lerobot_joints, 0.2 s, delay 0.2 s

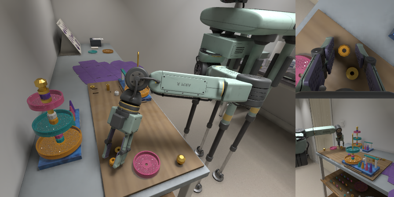R joints -74 101 86 97 105 78 116, 800 292 49, 39 31 -87, 62 -78 0, 40. Torso joints 598. Base. Camera 836 596 450, -35 -77 -53, -93 37 7
{"j1.pos": -73.5, "j2.pos": 101.4, "j3.pos": 86.2, "j4.pos": 96.5, "j5.pos": 105.0, "j6.pos": 78.4, "j7.pos": 115.7, "grip.pos": 33, "t1.pos": 597.7, "forward.pos": 0.0, "left.pos": 0.0, "turn_left.pos": 0.0}

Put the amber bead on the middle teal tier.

{"j1.pos": -73.4, "j2.pos": 100.9, "j3.pos": 86.9, "j4.pos": 96.7, "j5.pos": 105.7, "j6.pos": 78.1, "j7.pos": 114.9, "grip.pos": 33, "t1.pos": 597.8, "forward.pos": -0.1, "left.pos": 0.1, "turn_left.pos": 0.0}
